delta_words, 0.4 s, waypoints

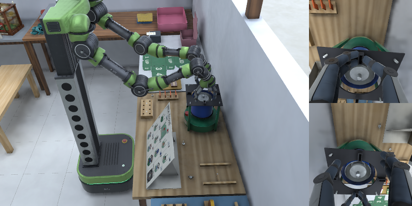R 265 1038 1250, -2 100 0, -99 -2 -13, 98, tips 0 -59 150, 12 56 151, -12 57 151. L 272 1072 1432, -2 100 -1, 100 2 -6, 7, tips 0 13 144, 12 -12 146, -12 -11 146. Base. Camera 1327, -2 65 76, 100 4 0

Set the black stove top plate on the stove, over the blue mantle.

R right 0 open 28t500483496i500518496m500517496 L right 0 tipaway 0 close 7t500498499i500502499m500502499 B500500500
